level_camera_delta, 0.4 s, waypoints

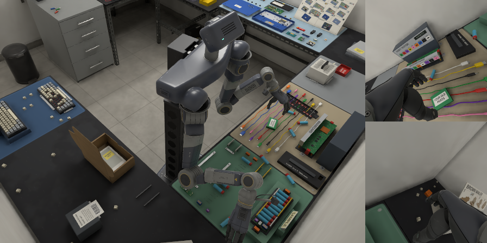R 263 1139 404, -2 99 -13, -37 -13 -92, 87, tips 15 -4 125, 21 97 127, 4 99 125, -13 99 122, -27 96 107. L 579 1157 1126, 0 100 0, -90 -1 44, 74, tips 15 -2 125, 21 -91 126, 4 -91 125, -13 -92 122, -27 -92 108. Base. Camera 2075, 2 75 66, 100 -3 0

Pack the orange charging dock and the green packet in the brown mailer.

R463536445503531497501t500499500i500505498m500500500r500500500l499503498 L509551506t500500500i500500500m500500500r500500500l500498500
